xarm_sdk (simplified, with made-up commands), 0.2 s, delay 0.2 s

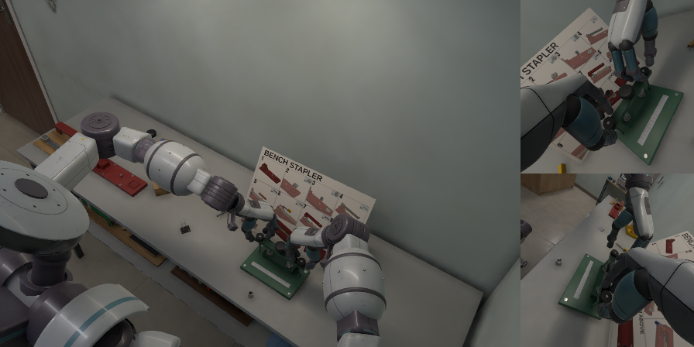R 667 -333 113, 0 0 -100, 11 99 0, 33, tips 21 31 153, 34 84 154, 9 85 155. L 668 -170 116, 0 -1 -100, -85 52 0, 33, tips 22 -31 153, 34 -84 154, 9 -84 155. Base. Camera -37 -653 1250, 58 40 -71, 58 -82 1
right.set_servo_cartesian([666.9, -332.7, 113.5, 179.8, -0.1, 173.8])
right.set_gripper_position(233)
right.move_thumb(21.4, 31.5, 153.4)
right.move_index(33.6, 84.3, 154.4)
right.move_middle(9.0, 84.7, 154.7)
left.set_servo_cartesian([667.6, -170.3, 116.0, -179.8, -0.6, -121.4])
left.set_gripper_position(234)
left.move_thumb(21.6, -31.2, 153.2)
left.move_index(34.1, -84.1, 154.1)
left.move_middle(8.6, -84.5, 154.7)
base.move(0.0, 0.0, 0.0)

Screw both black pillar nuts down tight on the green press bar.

right.set_servo_cartesian([670.0, -331.8, 112.4, 179.3, -0.2, 222.3])
right.set_gripper_position(236)
right.move_thumb(21.6, 31.6, 153.5)
right.move_index(33.5, 85.1, 154.5)
right.move_middle(9.0, 84.6, 154.7)
left.set_servo_cartesian([669.0, -171.9, 114.4, -179.2, 0.1, -72.5])
left.move_thumb(22.0, -30.5, 152.9)
base.move(-0.1, -0.1, 0.0)
